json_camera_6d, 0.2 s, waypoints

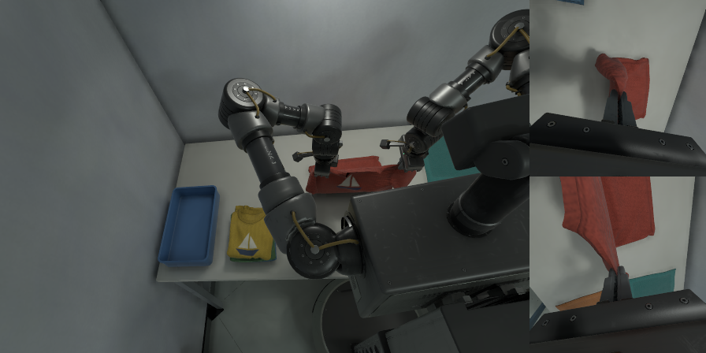R 468 -39 989, 14 36 92, -2 -93 37, 2. L 204 -21 1022, 14 36 92, 19 -92 33, 4. Base. Camera 1074, -14 -55 -83
{"right": {"position": [0.468, -0.039, 0.989], "rotation": [-0.989, 0.068, 0.128, -0.016, -0.931, 0.366], "gripper": 0.002}, "left": {"position": [0.204, -0.021, 1.022], "rotation": [-0.972, -0.129, 0.198, 0.190, -0.924, 0.331], "gripper": 0.004}, "base": [0.000, 0.000, 0.000]}

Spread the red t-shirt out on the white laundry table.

{"right": {"position": [0.463, -0.085, 0.979], "rotation": [-0.990, 0.066, 0.125, -0.019, -0.940, 0.341], "gripper": 0.000}, "left": {"position": [0.199, -0.067, 1.012], "rotation": [-0.966, -0.166, 0.201, 0.222, -0.928, 0.299], "gripper": 0.005}, "base": [0.000, 0.000, 0.000]}
